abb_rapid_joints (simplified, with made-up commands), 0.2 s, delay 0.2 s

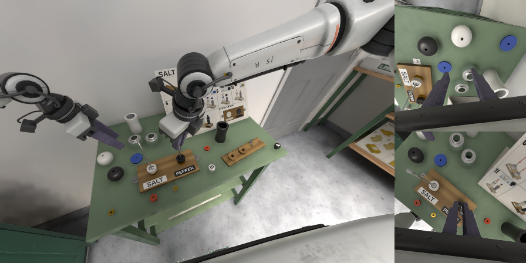R joints 118 22 -112 112 -81 59 44, 432 -11 119, 21 19 -96, 67 -74 0, 11. L joints 114 50 -122 97 -67 57 -26, 522 212 87, 15 -31 -94, 89 46 0, 55. Torso joints 360. Base. Camera 148 -17 469, 68 -14 -72, -21 -98 0
T_ROB_R: MoveAbsJ [118.0,22.2,-112.1,111.8,-81.1,58.8,44.0], v10, fine, tool0;
T_ROB_R: g_MoveTo 11.0;
T_ROB_L: MoveAbsJ [113.6,49.9,-121.7,96.7,-67.3,57.3,-25.6], v10, fine, tool0;
T_ROB_L: g_MoveTo 55.4;
Set_torso [359.8];
Set_base [0.0,0.0,0.0];

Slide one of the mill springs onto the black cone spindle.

T_ROB_R: MoveAbsJ [114.1,20.4,-117.1,112.5,-88.3,53.4,48.2], v100, fine, tool0;
T_ROB_R: g_MoveTo 8.5;
